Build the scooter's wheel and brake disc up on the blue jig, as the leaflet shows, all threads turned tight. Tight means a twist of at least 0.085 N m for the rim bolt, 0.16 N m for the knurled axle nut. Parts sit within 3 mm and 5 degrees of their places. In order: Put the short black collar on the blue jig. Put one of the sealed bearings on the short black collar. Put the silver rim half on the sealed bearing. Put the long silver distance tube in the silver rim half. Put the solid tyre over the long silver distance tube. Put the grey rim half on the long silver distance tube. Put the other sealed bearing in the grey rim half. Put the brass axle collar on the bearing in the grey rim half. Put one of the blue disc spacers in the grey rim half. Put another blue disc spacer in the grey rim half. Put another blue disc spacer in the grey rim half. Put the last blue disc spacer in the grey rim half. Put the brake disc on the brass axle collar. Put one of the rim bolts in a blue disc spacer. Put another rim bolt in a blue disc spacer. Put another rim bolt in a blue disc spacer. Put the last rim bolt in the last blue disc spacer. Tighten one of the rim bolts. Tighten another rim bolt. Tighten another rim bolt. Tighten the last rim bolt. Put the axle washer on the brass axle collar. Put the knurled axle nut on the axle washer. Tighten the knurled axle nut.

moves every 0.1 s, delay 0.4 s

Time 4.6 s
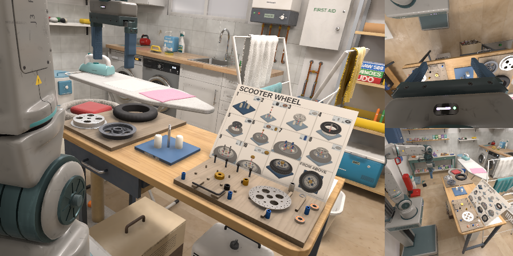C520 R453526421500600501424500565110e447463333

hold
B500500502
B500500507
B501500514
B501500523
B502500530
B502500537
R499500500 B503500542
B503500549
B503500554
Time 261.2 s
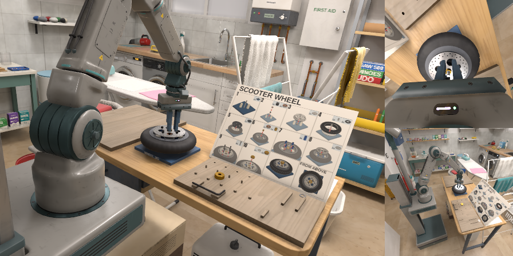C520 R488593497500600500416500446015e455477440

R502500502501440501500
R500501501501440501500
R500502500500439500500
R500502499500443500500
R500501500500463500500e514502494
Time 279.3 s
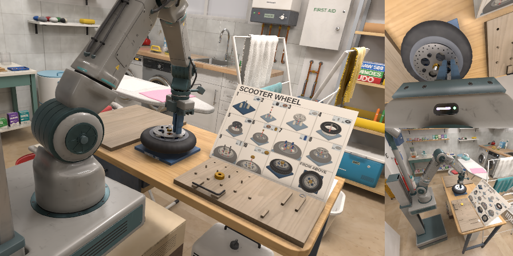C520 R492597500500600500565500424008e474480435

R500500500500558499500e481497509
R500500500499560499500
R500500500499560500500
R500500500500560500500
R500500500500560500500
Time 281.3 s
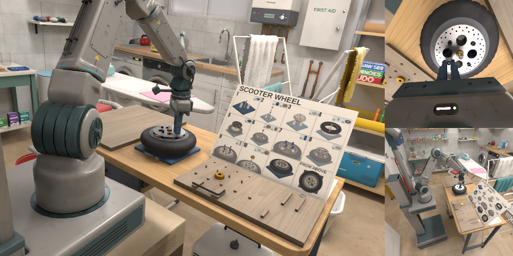C520 R492597500499600500481500598008e448482449

R500499500499560499500
R500499500499560499500e477513513
R500500500500560499500
R501500500500558500500
R501499500500544500500
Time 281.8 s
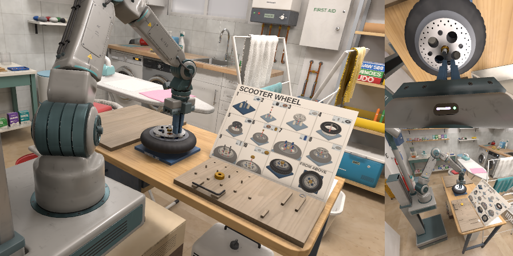C520 R492597500499600500578501563008e438485455

R501499500500529500500
R500499500500516499500
R500499500500509500500
R500499500500505500500
R500499500500503500500
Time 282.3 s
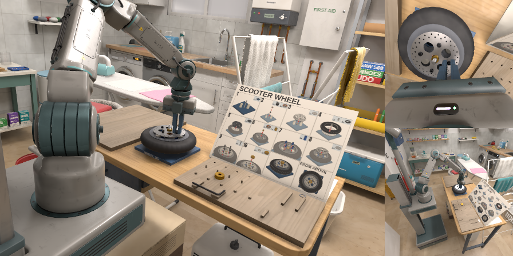C520 R492597500499600500597501476008e429491461

hold
hold
hold
hold
hold
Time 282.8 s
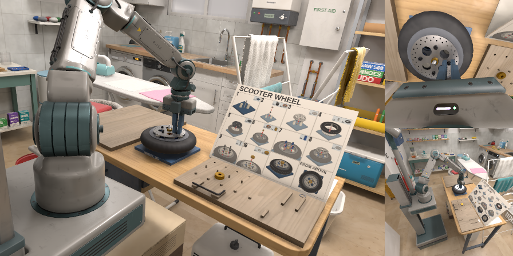C520 R492597500500600500593500464008e427493462

hold
hold
R500498500500500500510
R500498500500500500507
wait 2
R500499500500488500500
R500495499500466500500
R501492499500448500500
R501491499500442501500
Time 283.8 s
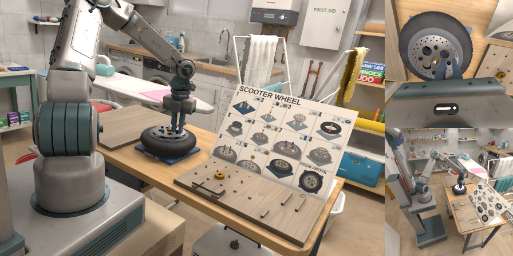C520 R492596500500600500593500464015e427492462

R500493500500442501500e516487487
R499497499500442500500
R498499498500441500500
R499500497500441500500
R498500496500442500500
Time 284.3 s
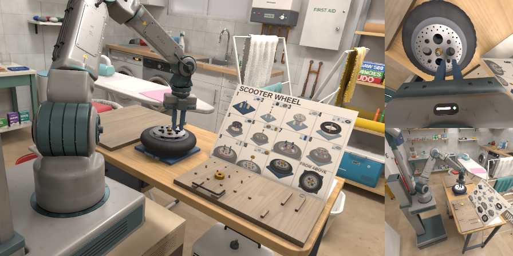C520 R492593500500600500594500535015e433487457

R496500495500442501500
R495499495500441501500
R495500494500441500500
R493500495500442500500
R492500496500442500500
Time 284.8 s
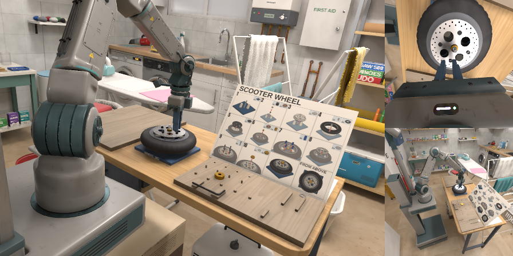C520 R491593498500600500517500599015e441481450

R491500496500442501500
R491500497500442501500e508495490
R490500498500441500500e506496492
R490500500500441500500e507497493
R491499501500442500500e509498493
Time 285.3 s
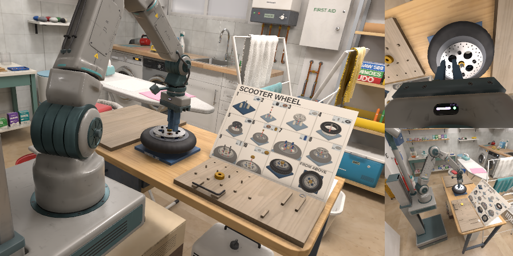C520 R488593496500600500423500563015e448477443

R492499502500442501500e510499494
R493500503500441501500
R494500504501441500500
R495500504501442500500
R495500503500442500500
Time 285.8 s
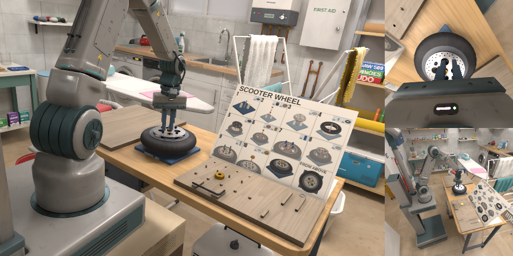C520 R483593496500600500406500465015e453475438

R497500502500442500500
R498500502500441500500
R499500501500441501500
R499501501500442501500
R500502500500442500500e512502497
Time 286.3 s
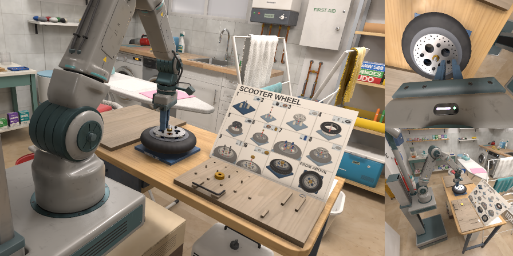C520 R480593497500600500484500401015e458475436

R500502499501442500500
R500501499501454500500
R501501500500476500500
hold
hold
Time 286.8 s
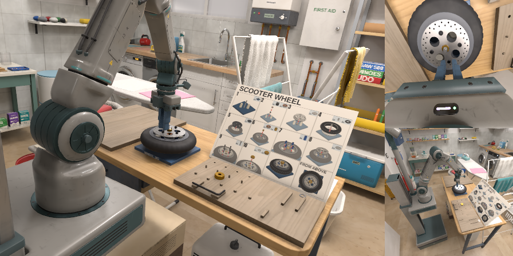C520 R479593498500600500577500437015e465476434

hold
R500505500e506503501
R499509500e509505503
R499508500
R499503500500500501485
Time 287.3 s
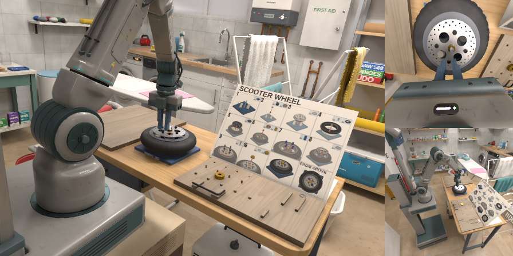C520 R479594498500600500593500464015e468477433

hold
hold
hold
R500500501500504500500
R500500501500524500500
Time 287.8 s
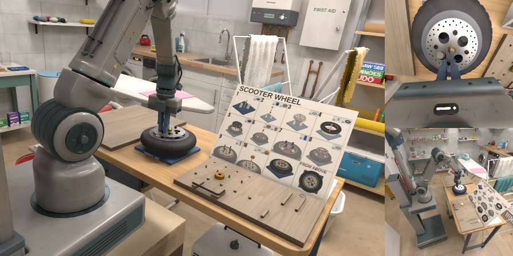C520 R479596498500600500593500464009e471478434

R500500500500545500500
R499500500500556499500
R499500500500559499500
R499500501500559500500
R499500501499559500500
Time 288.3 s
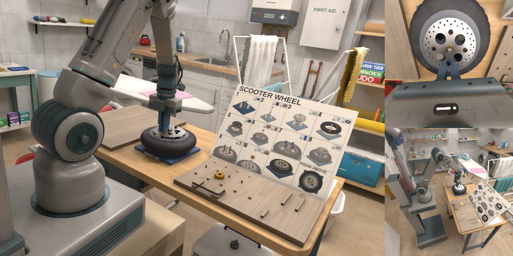C520 R479596498499600500583501444009e470478434

R499500501499559500500
R499500501500560500500
R499500501500560500500
R499500501500559500500e482500507
R499500501500559500500
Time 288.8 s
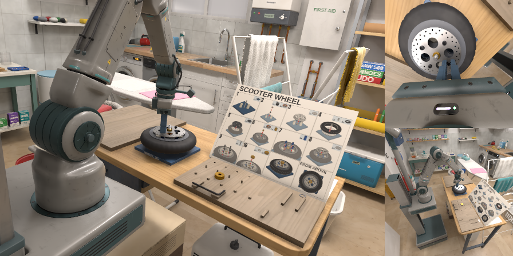C520 R479596498500600500493500400009e463477437

R499500501500559500500
R500500501500559500500
R500500501500559500500
R500500501500560500500
R500500501500560500500
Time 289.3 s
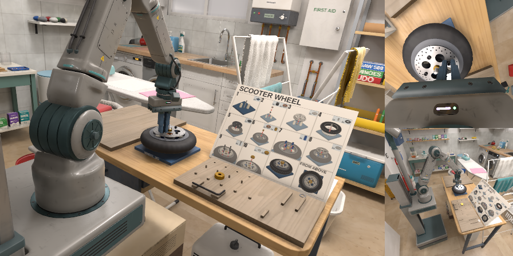C520 R479596498500600500409500458009e454476440

R500500501500559500500
R500500501500559500500
R500500501500559500500e481505509
R500501501500559500500
R500501501500559500500
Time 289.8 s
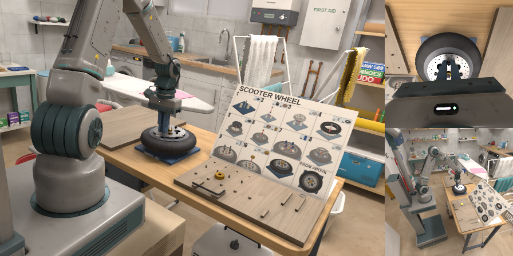C520 R479596498500600500419500559009e447477443

R500500501500560500500
R500500501500560500500
R500500501499559500500
R500501501500559500500
R500501500500559499500
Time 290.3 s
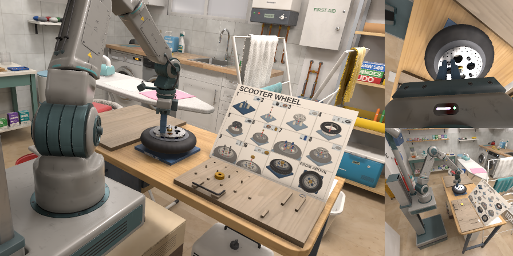C520 R479596498500600500511500599009e438479447

R500501500500559499500e477512511
R500500500499559500500
R500500501500559500500
R500500500500559500500
R499500500500559500500
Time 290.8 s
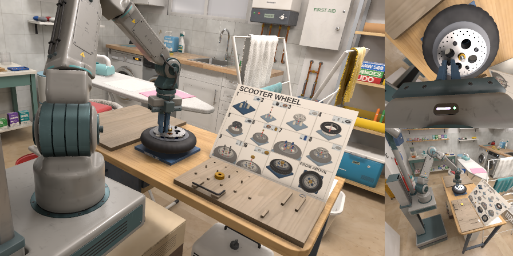C520 R479597498500600500592500538009e429483451

R499500500500556500500
R499500501500536500500
R499500501500514500500
hold
hold
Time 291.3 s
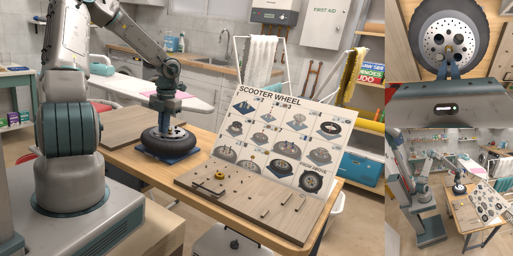C520 R479597498499600500579501438009e418490457

R499500501500499500510
R499500501500499500506
hold
hold
R500500499500496500500
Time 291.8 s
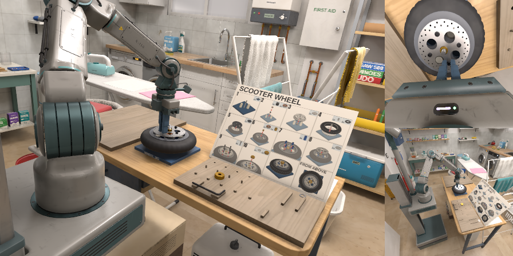C520 R479597498500600500563500422009e415493459

R500500499500476500500e506495497
R500500499500454500500
R501500500500442500500
R501500500500440501500
R501500500500440501500
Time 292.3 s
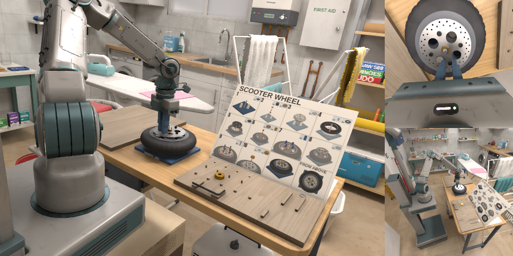C520 R479597498500600500567500426015e415493459

R500499500500440500500
R500499500501440500500
R500500499500441500500
R500500500500441500500
R500500500500440500500
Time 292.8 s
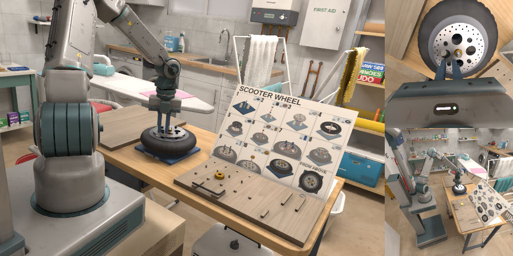C520 R479597498500600500598500519015e424486454

R500499500500440501500
R501500499500440501500e517495493
R500500500500440501500
R499500500500440500500
R500499500501440500500
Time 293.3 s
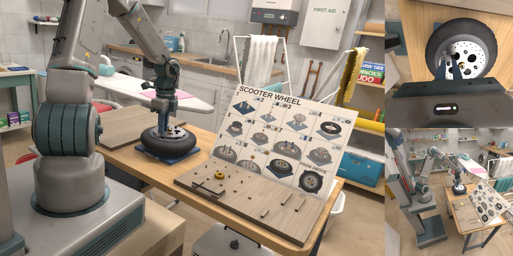C520 R479597498500600500530500595015e435480449

R500500500500441500500
R500500500500441500500
R500500500500440500500
R501499499500440501500
R500500500500440501500
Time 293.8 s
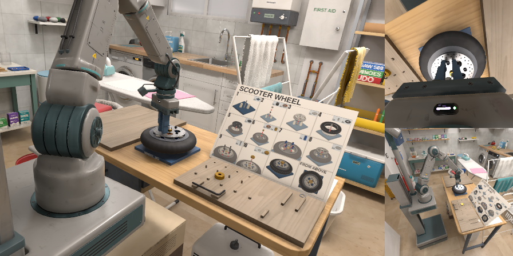C520 R479596498500600501431500572015e444478444

R500500501500440500500
R500500500500440500500e511499495
R500500499500440500500
R500500500500440501500
R500500500501440501500
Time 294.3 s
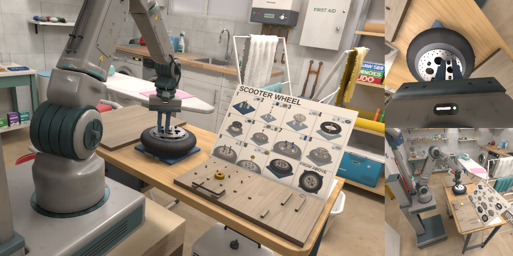C520 R479597498500600500404500474015e452477441

R501500500501441500500
R500500499501441500500
R500500500500440500500
R500500500500440500500
R500500500500440500500
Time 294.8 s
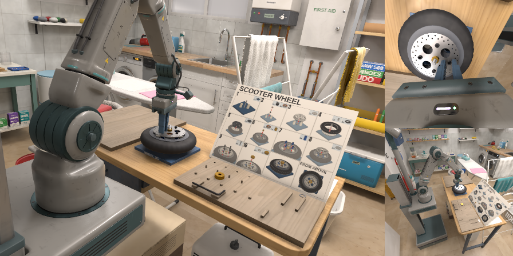C520 R479596498499600500477500403015e460477438

R500500500500440500500e514502495
R500500500500444501500e519504493
R500500500500464501500
hold
R499499500501498500500
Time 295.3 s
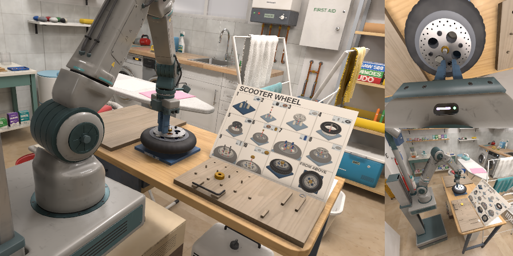C520 R479596498500600500574500433015e468478435

hold
hold
R501500500
hold
hold
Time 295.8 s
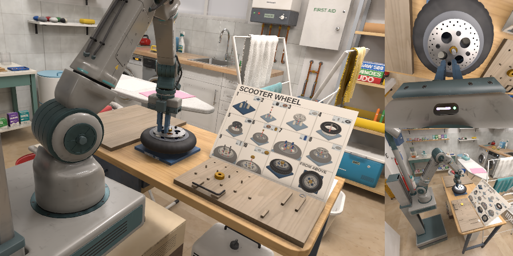C520 R479596498500600500596500470015e473479433

R501501500
hold
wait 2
Re505501499
R500500499500500500485
hold
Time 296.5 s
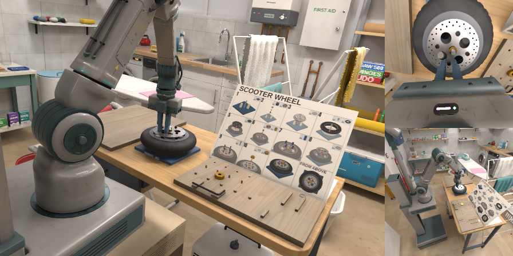C520 R479597498500600500595500470015e473479433

R500500499
hold
R500500499499504500500
R500500499499524500500
R500500499499545500500
R500500500500557500500
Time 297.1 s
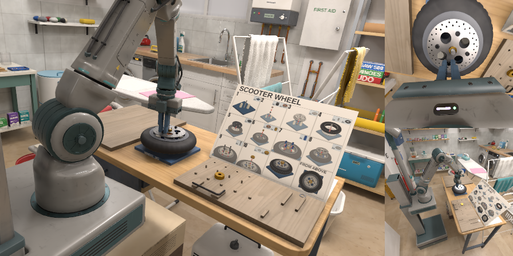C520 R479597498500600501595500470009e474479432

R500500500500559499500
R499500500499560499500
R499500500499560500500
R500500500500560500500
R500500500500560500500
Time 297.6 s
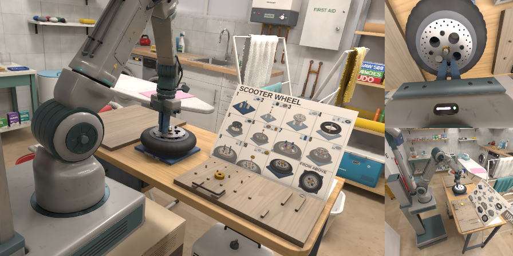C520 R479597498499600500567501426009e470478434

R499500501500560500500
R499500501499559500500
R500500501500559500500
R500500501500560500500
R500500501500560499500
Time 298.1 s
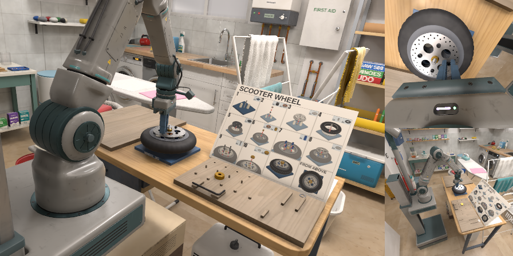C520 R480597498500600500467500406009e462477437

R500500501500560499500
R500500502500560500500
R500500502500560500500
R501500501500560500500
R501500501500560499500
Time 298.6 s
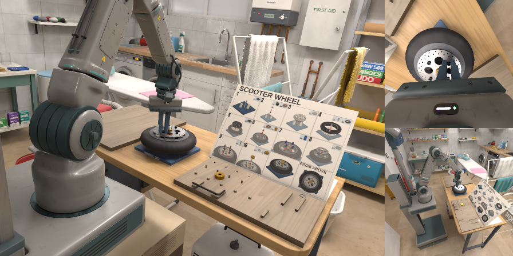C520 R479597497500600500401500484009e455476440

R501500501500560499500e481503508
R501500501500559499500
R501500501500559499500
R501500500500560499500
R501500500500560500500
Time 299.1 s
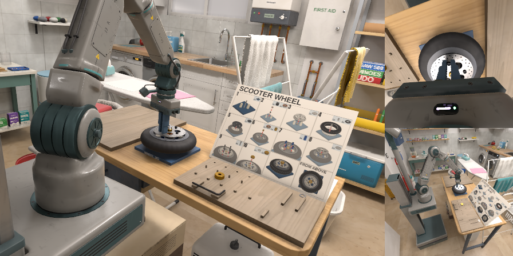C520 R479597498499600500439500579009e447477443

R500500500500560500500
R500500500500560499500
R500500500500560499500
R500500500500560500500e478510511
R501500499500560500500
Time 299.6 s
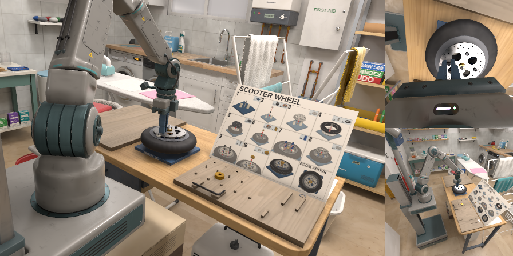C520 R479597498500600500540500592009e438479447

R500500499499559499500
R500500499499559499500
R500499500500560500500
R500499500500556500500e477518512
R500499500500536500500
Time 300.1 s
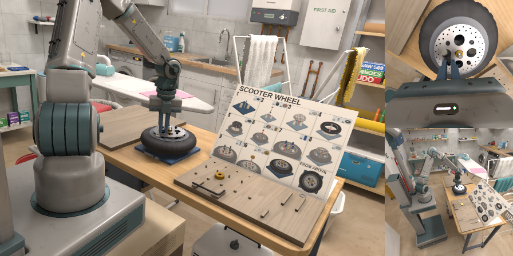C520 R479597498499600501600501509009e428484452

hold
R500500499500502500500
hold
R500499500500500500510
R500499500500500500506
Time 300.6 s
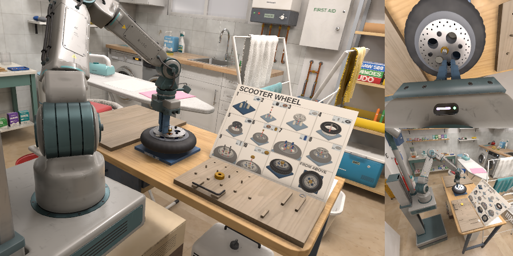C520 R479597498500600500566500425009e418491458

hold
hold
R500500500499496500500
R500500500500476500500
R500500500500455500500
